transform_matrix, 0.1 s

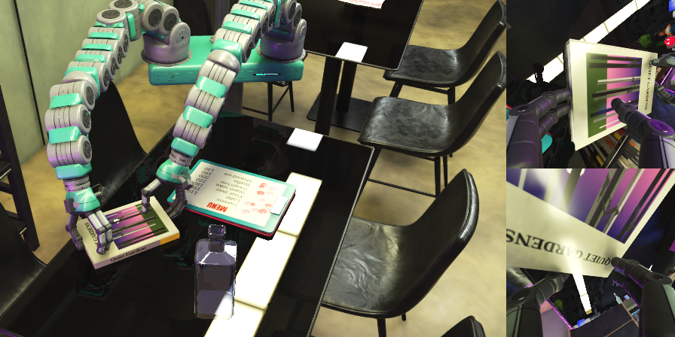R 911 -451 32, 45 13 -88, 52 76 38, 59, tips 0 -39 145, 12 38 147, -12 37 147. L 806 -282 35, 30 -41 -86, 26 -83 49, 59, tips 0 39 145, 12 -37 147, -12 -37 147. Camera 1934 -291 1065, -77 18 -62, 18 98 6
right matrix: -0.725 0.521 0.450 0.911 0.631 0.764 0.131 -0.451 -0.276 0.379 -0.883 0.032; gripper: 0.059; thumb: 0.000 -0.039 0.145; index: 0.012 0.038 0.147; middle: -0.012 0.037 0.147
left matrix: 0.918 0.261 0.299 0.806 0.371 -0.831 -0.415 -0.282 0.140 0.491 -0.860 0.035; gripper: 0.059; thumb: 0.000 0.039 0.145; index: 0.012 -0.037 0.147; middle: -0.012 -0.037 0.147

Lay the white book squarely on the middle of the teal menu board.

right matrix: -0.724 0.521 0.452 0.911 0.632 0.764 0.131 -0.436 -0.277 0.381 -0.882 0.032; thumb: 0.000 -0.038 0.146; middle: -0.012 0.038 0.147
left matrix: 0.917 0.260 0.301 0.810 0.372 -0.830 -0.416 -0.296 0.142 0.494 -0.858 0.036; middle: -0.012 -0.038 0.147
